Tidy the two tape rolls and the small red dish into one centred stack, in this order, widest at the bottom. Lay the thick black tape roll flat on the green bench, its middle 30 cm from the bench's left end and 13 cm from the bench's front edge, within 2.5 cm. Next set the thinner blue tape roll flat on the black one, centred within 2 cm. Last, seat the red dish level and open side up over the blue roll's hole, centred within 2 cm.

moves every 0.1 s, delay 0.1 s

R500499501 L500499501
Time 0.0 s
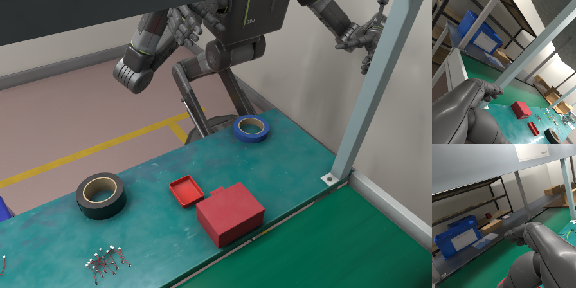C543 R502583429571543445453471417096t515488623i521606624m504606625r487607622l472604602e442639474 L607620471409516462462504592096t515512623i521394624m504394625r487393622l472396602e648657578

R495503498500499504500t500506501i500494501m500494500r500494500l500496502
R486510493499496510500t500511501i500489501m500488500r500488500l500491504
R476518487499494517500t500512501i500488501m500488500r500488500
R468525482499492523500t500513500i500488500m500488500r500488500 L500499501
R463529480498490527500t500512500i500489500m500488500r500488500l501495503
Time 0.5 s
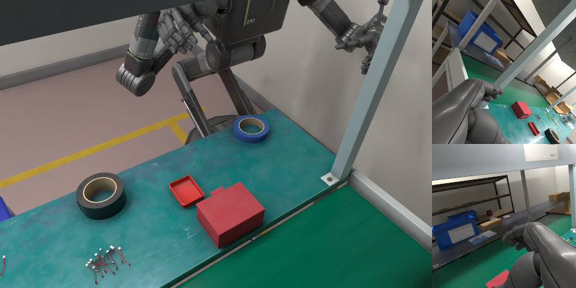C543 R495589425566554449464463414079t515500624i521593626m504594625r488594622l472596606e442644477 L606620471409516462462504592096t515512623i521394624m504394625r487393622l472396602e648657578

R461531479498489529500t500512500i500489500m500488500r500488500l501490503
R461531478498490529500t500512500i500489500m500488500r500488500l500485503
R462531478498490530500t500501500i500500499m500500499r500495500l500490501
R463532478498490530500t501511499i500495499m500498499r500496500l500493500
R462532479498490530500t500501500i500497500m500497500r500497500l500499500
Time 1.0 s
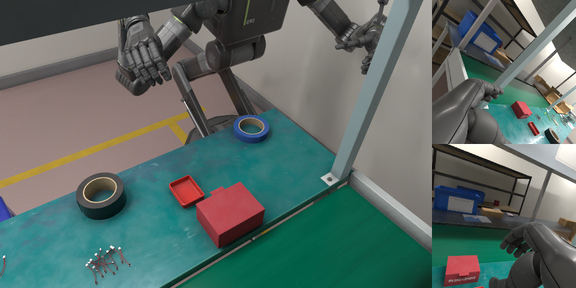C543 R474606414541581457501452412052t515514624i521580625m504581625r488579622l472581609e439649486 L606620471409516462462504592096t515512623i521394624m504394625r487393622l472396602e648657578

R463532479498490529500t500503500i500495501m500496501l500497500
R463532479498490529500t499500500i500497500m500496500r500498500
R464532479498490529500t500510499i500495500
R463532479497490529500t502524495i500489498m500495499l500499500
R463533480497490529500t500503500i500498500m500499500
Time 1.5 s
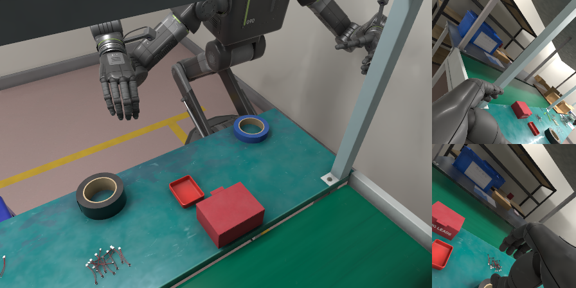C543 R453624403504591459540461417036t515523624i521573625m504576625r488575622l473577609e434647491 L606620471409516462462504592096t515512623i521394624m504394625r487393622l472396602e648657578

R463533480498490529500t499491501i500504500
R464534480498490529500m500501501
R465536480498490530500t500493501
R468539482498490528500
R473539485498491524500
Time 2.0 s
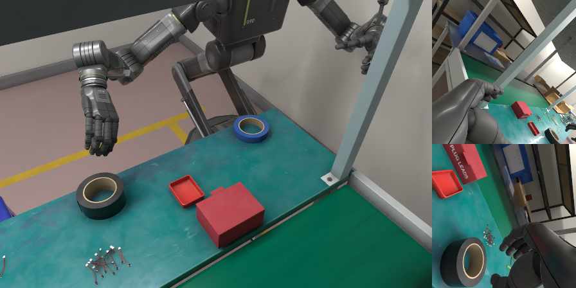C543 R433642392467582454568487428040t515520624i521574625m504575625r488575622l472577609e430645495 L606620471409516462462504592096t515512623i521394624m504394625r487393622l472396602e648657578

R481537490499494517500
R490531496
R497520500
R500508501499500500500
hold
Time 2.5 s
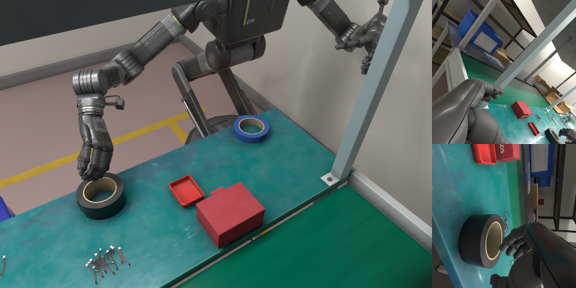C543 R426657388455574450574500433040t515519624i521574625m504575626r488575622l472577609e430647498 L606620471409516462462504592096t515512623i521394624m504394625r487393622l472396602e648657578

hold
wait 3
R501496501
hold
hold
hold
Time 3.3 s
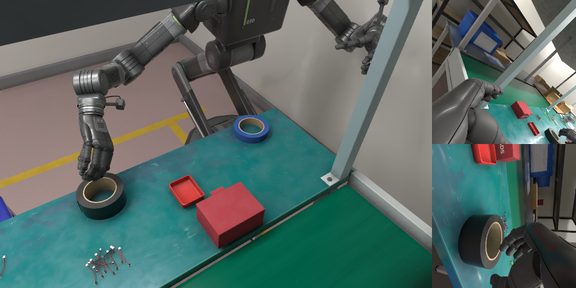C543 R426657388455574450574500433040t515519624i521574625m504575626r488575622l472577609e431647498 L606620471409516462462504592096t515512623i521394624m504394625r487393622l472396602e648657578

R501508501
R501518501
R500524501
R500522501
R500517501
R501511501
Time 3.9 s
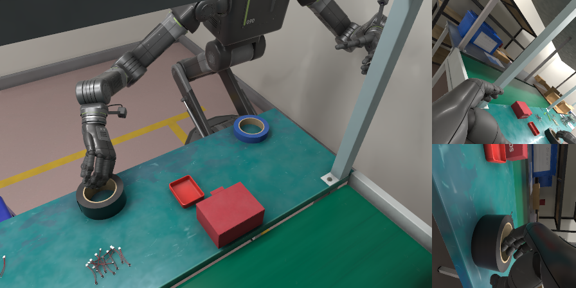C543 R426665388455574450574500433040t515519624i521574625m504575626r488575622l472577609e432651500 L606620471409516462462504592096t515512623i521394624m504394625r487393622l472396602e648657578

R501505501
hold
hold
Rt500506500i500496501m500494500r500495500l500496500
hold
Rt500505500i500495500m500494500r500495500l500495500
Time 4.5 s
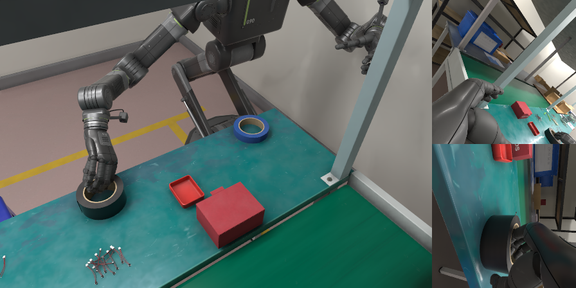C543 R426669388455574450574499433038t515521624i521574625m504573626r488574622l472576609e433652501 L606620471409516462462504592096t515512623i521394624m504394625r487393622l472396602e648657578

Rt500504500i501493500m500494500r500495500l500495500
Rt500504500i501493500m500494500r500495500l500495500
Rt500504500i501494500m500494500r500495500l500495500
Rt500504500i500493500m500494500r500494500l500495500
Rt500504500i500493500m500494500r500494500l500495500
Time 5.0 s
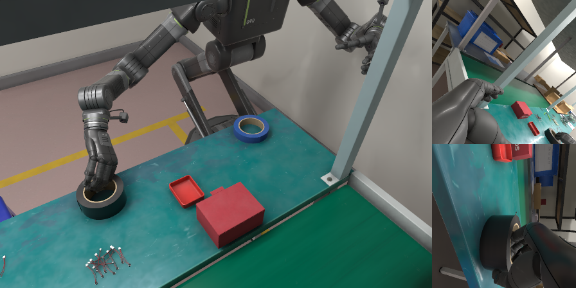C543 R426669388455574450574499432021t515528625i521566626m504563626r488566622l472568609e433652501 L606620471409516462462504592096t515512623i521394624m504394625r487393622l472396602e648657578

Rt500499500i500492500m500495500r500500499l500494500
Rt500509498i500494498m500498499r500497499l500492500
Rt502525491i500489495m500495497r500496498
Rt504538483i499484493m500492495
R500495501t505541480i499486493m501490494r501493498
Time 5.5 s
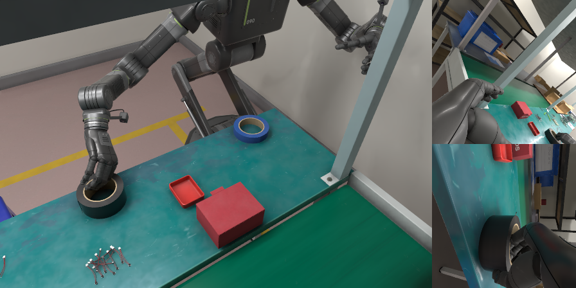C543 R426669388455574450574500433014t515529625i521557624m504558626r487565622l472558609e433652501 L606620471409516462462504592096t515512623i521394624m504394625r487393622l472396602e648657578

R500487501i499485494m501488494l500499500
R500478500
R501473500t505538481
R501477501t505537482i501483493
Rt504536483
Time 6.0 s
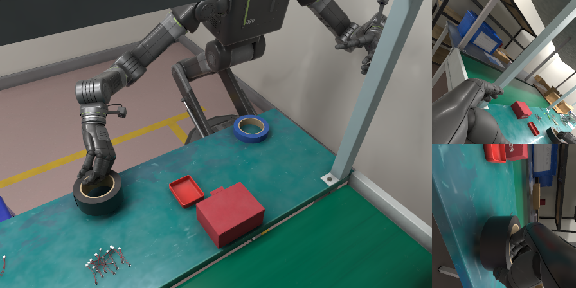C543 R426663388455574450574500433012t515532624i519558625m504559625r488564622l472556609e431649500 L606620471409516462462504592096t515512623i521394624m504394625r487393622l472396602e648657578

R501495501
Rt503535484i498486494
hold
R502496502t503533485i498487495m500489495r499494498
R509493505499497500500
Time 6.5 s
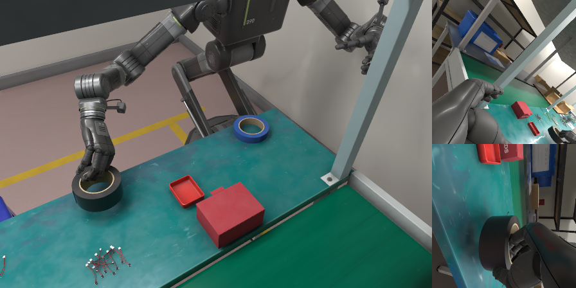C543 R426660388455574450574500433012t516531624i520558625m505559625r488564622l472556609e431648499 L606620471409516462462504592096t515512623i521394624m504394625r487393622l472396602e648657578

R519490509499494500500t503533486
R533491515500491500500
R544494519500490500500
R550497521500489500500
R551498521500488500500t502532486
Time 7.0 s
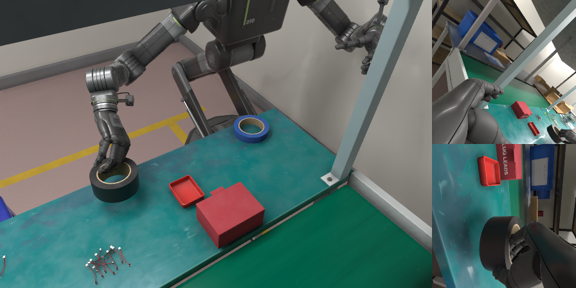C543 R438657393460574445581500441012t516531624i520558625m504558625r487563621l472556609e431650502 L606620471409516462462504592096t515512623i521394624m504394625r487393622l472396602e648657578

R551499522500488499500
R551499522500488499500
R551500522500488499500t501531486i501487495m500490495
R551500521500487500500
R551499521500487500500
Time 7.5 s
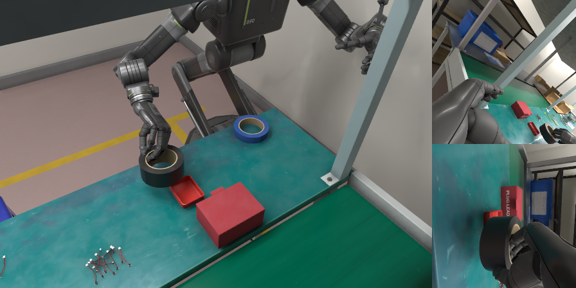C543 R465657403472574438591500459012t516531624i520558625m504558625r487564621l472556609e432654506 L606620471409516462462504592096t515512623i521394624m504394625r487393622l472396602e648657578

R552499521500488499500
R552501521500488499500
R550504521499488499500
R544509519499489500500
R537513516500491499500
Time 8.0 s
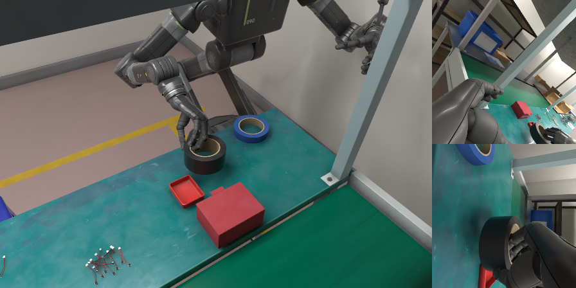C543 R491659413486574434598500479012t516531624i521558625m504558625r488564621l472556609e433654504 L606620471409516462462504592096t515512623i521394624m504394625r487393622l472396602e648657578

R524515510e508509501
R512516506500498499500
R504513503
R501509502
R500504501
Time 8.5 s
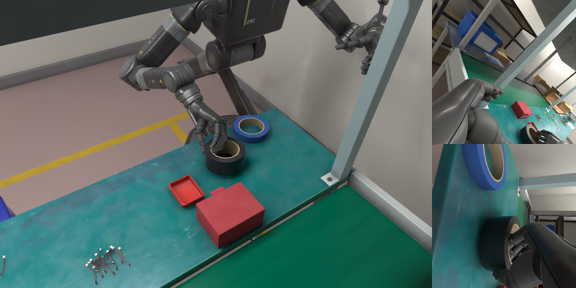C543 R502667418491574433599500487012t516531624i521558625m504558625r488564621l472556609e436658505 L606620471409516462462504592096t515512623i521394624m504394625r487393622l472396602e648657578

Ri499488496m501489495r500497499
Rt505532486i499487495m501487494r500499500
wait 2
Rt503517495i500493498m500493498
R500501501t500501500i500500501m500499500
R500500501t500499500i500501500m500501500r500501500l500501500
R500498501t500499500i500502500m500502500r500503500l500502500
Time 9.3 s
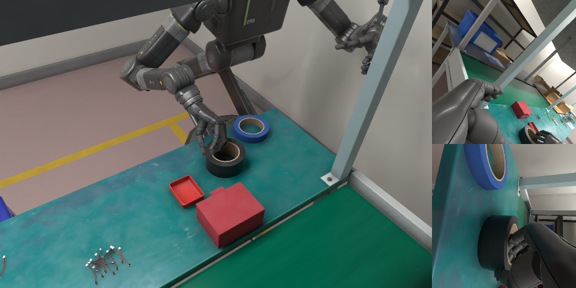C543 R502667417492573433599499487015t512530624i521559626m504560626r488559620l472556609e436658506 L607620471409516462462504592096t515512623i521394624m504394625r487393622l472396602e648657578

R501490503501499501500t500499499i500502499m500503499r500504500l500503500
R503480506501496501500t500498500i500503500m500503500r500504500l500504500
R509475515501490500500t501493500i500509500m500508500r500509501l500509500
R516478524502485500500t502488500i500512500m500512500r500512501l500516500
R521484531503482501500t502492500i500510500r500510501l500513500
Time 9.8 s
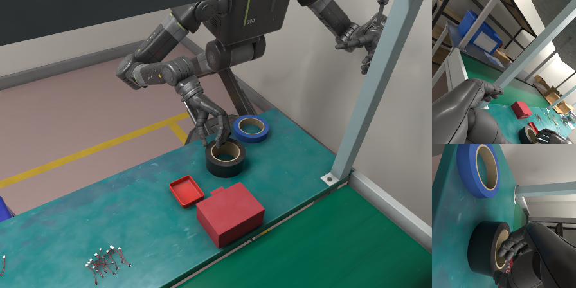C543 R505660421498575434600500496027t513525624i521566625m504567625r488567621l472564609e434655503 L606620471409516462462504592096t515512623i521394624m504394625r487393622l472396602e648657578

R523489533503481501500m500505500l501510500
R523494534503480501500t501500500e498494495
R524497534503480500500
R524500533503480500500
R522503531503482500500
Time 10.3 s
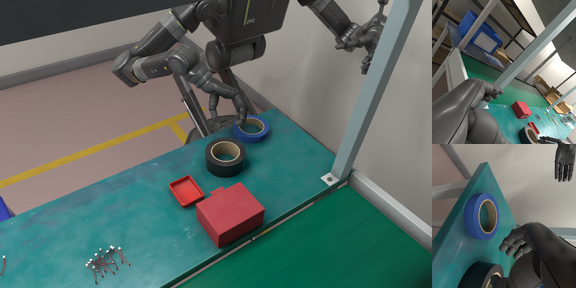C543 R517657438518578440596501530040t515519624i521574625m504574625r488575621l473577610e432650500 L606620471409516462462504592096t515512623i521394624m504394625r487393622l472396602e648656578

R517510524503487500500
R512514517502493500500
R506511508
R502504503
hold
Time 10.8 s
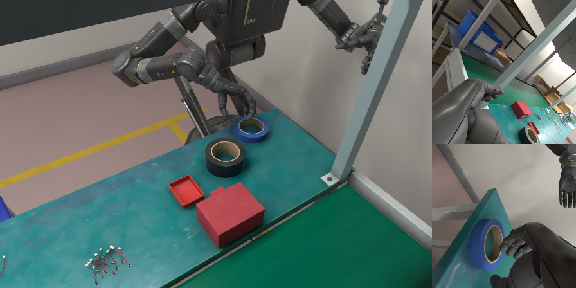C543 R524662447527580446590500544040t515519624i521574625m504574625r488575621l473577610e432650500 L606620471409516462462504592096t515512623i521394624m504394625r487393622l472396602e648657578

hold
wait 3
R499500500
hold
hold
hold
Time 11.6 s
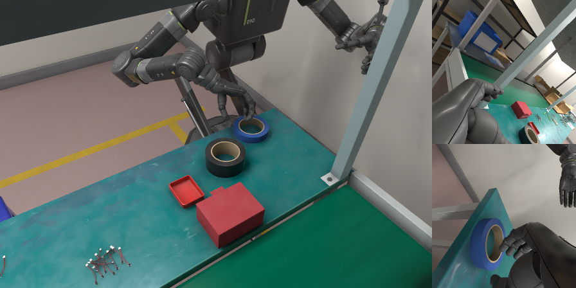C543 R524662447527580446590500544040t515519624i521574625m504574625r488575621l473577610e432651500 L606620471409516462462504592096t515512623i521394624m504394625r487393622l472396602e648657578

R501508501
R501516501
R500521500
R500519500
R500515501
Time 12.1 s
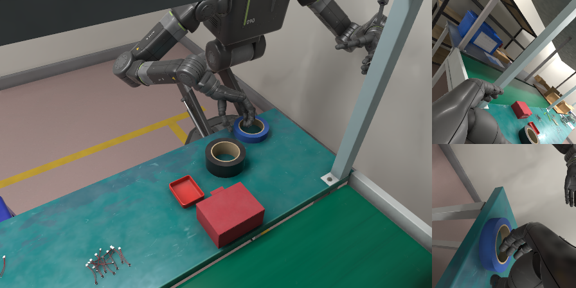C543 R524669447527580446590500544040t515519624i521574625m504574625r488575621l473577610e433653503 L607620471409516462462504592096t515512623i521394624m504394625r487393622l472396602e648657578

R500510501
R500505501
hold
hold
Rt500503500i500498500m500497500r500498500l500499500
Rt500505500i500495500m500495500r500496500l500497500
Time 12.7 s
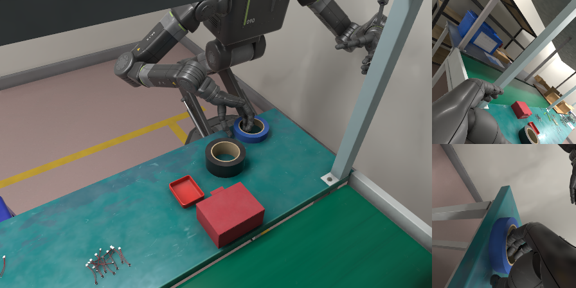C543 R524673447527580446590500544040t515519624i521574625m504574625r488575621l473577610e433654505 L607620471409516462462504592096t515512623i521394624m504394625r487393622l472396602e648656578

Rm500495500r500496500
Rt500504500i500495500m500495500r500496500l500497500
Rt500503500i500495500m500495500r500496500l500497500
Rt500503500i500495500m500495500r500496500l500497500
Rt500503500i500494500m500495500r500496500l500496500
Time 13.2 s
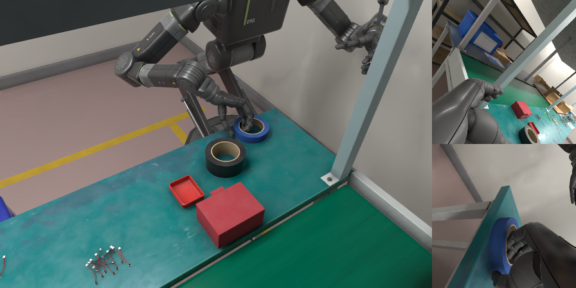C543 R524673447527580446590500544027t515525624i521568626m504566625r488568621l473573610e433654505 L607620471409516462462504592096t515512623i521394624m504394625r487393622l472396602e648657578

Rt500503500i500494500m500495500r500496500l500496500
Rt500503500i500494500m500495500r500496500l500495500
Rt500503501i500493500m500495500r500496500l500495500
Rt500504500i500494499m500496500r500496500l500494500
Rt499500500i500496499m500499500r500495500l500494500
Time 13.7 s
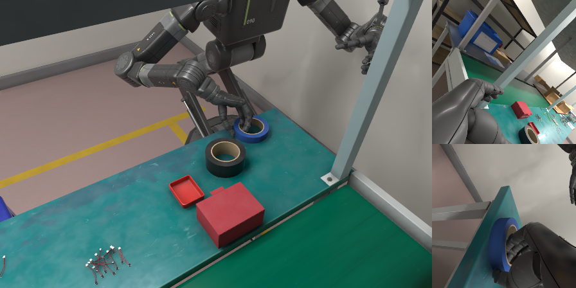C543 R524673447527580446590500544017t515528625i521561626m504559626r488562621l473566610e433654505 L607620471409516462462504592096t515512623i521394624m504394625r487393622l472396602e648657578

Rt501515495i500491497m500496498r500492500l500491500
Rt503527490i500487495m500493497
R500498500t503529489i500486494m500492496r500497499
R500491500t503531487i499484493m501492496r501495498
R501483500t502527489i499486494m501493496
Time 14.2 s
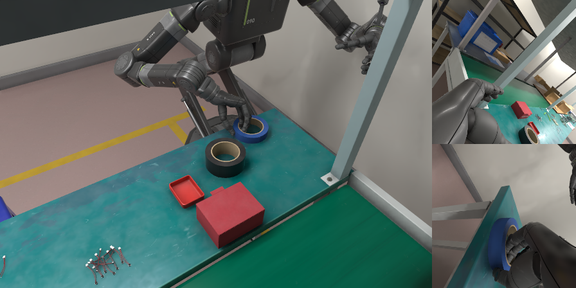C543 R524672447527580446590500544013t516530624i521558625m504558625r487557622l473556610e433654505 L606620471409516462462504592096t515512623i521394624m504394625r487393622l472396602e648657578

R501477501r501496498
R500477501t502525490
R500484501t502528488i499485494m500492496
Rt503531487i499483493m500491496
Rt503533484i498482492m500490495
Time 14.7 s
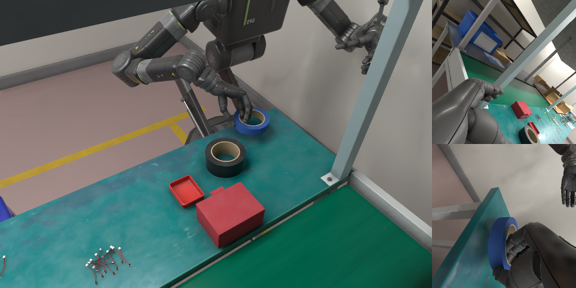C543 R524664447526580446590500544012t516531624i522558625m504558625r488557621l473556610e432651501 L606620471409516462462504592096t515512623i521394624m504394625r487393622l472396602e648656578

Rt503533485
Rt503532486i499483493
R500493500500501500500e502502498
R500482500500504500500
R495474492500507500500t502530487m501491496
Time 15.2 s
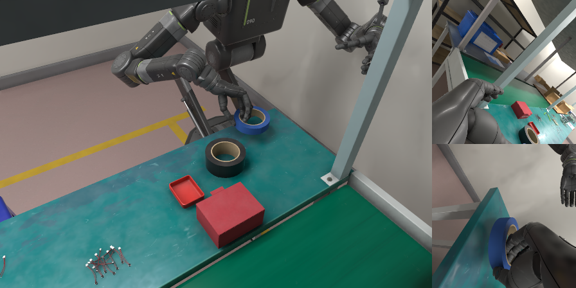C543 R524662446526580446590500543012t516531624i522559625m503558625r488557621l473556610e432651500 L606620471409516462462504592096t515512623i521394624m504394625r487393622l472396602e648657578

R486473480500509500500
R478478468500511500500t502529488i498484494
R473486462500512500500
R471494459500512500500
R471499458499512500500t502527489
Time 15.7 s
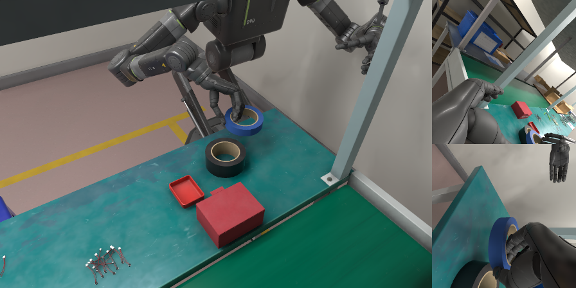C543 R514653433516580442596500527012t516531624i521559626m504559625r488557621l473556610e431647496 L606620471409516462462504592096t515512623i521394624m504394625r487393622l472396602e648657578

R474504462499511500500
R478508467499510500500t501527489i500485494m501492496
R484512477500507500500
R491514488t501526489
R496513496
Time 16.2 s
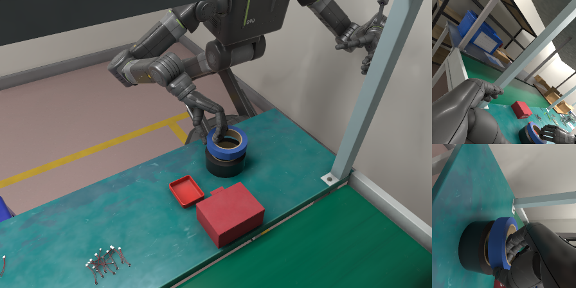C543 R502657416507580441599500511012t516531624i522558625m505559625r488557621l473556610e432646495 L606620471409516462462504592096t515512623i521394624m504394625r487393622l472396602e648657578

R499510500
R500505501t503528489i498485494m500489496r500499500
R501502501t503530487i498484493m500489495r500501501
Rt503530487i498483493
hold
